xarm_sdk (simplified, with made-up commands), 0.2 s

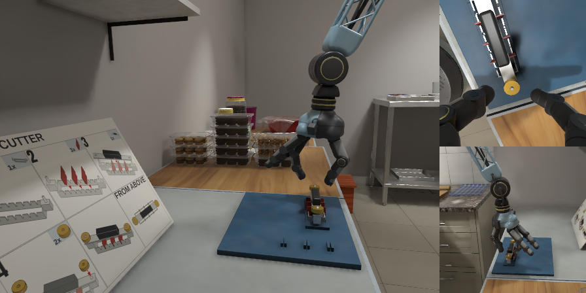R 620 -234 94, 5 -6 -100, 73 -68 8, 51, tips 0 -38 176, 30 124 158, 0 36 178, -30 123 159. Camera 1005 537 334, -16 -97 -19, -99 17 -2
arm.set_servo_cartesian([619.8, -233.6, 94.4, 175.5, 0.3, 46.7])
arm.set_gripper_position(284)
arm.move_thumb(0.0, -38.1, 176.2)
arm.move_index(30.3, 123.7, 157.6)
arm.move_middle(0.0, 36.0, 178.4)
arm.move_ring(-30.3, 123.0, 158.5)

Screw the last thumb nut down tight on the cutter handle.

arm.set_servo_cartesian([630.7, -214.3, 142.3, 176.4, 0.2, 46.7])
arm.set_gripper_position(281)
arm.move_thumb(0.0, -38.0, 176.3)
arm.move_index(30.3, 124.4, 157.4)
arm.move_middle(0.0, 35.9, 178.4)
arm.move_ring(-30.3, 124.3, 156.9)
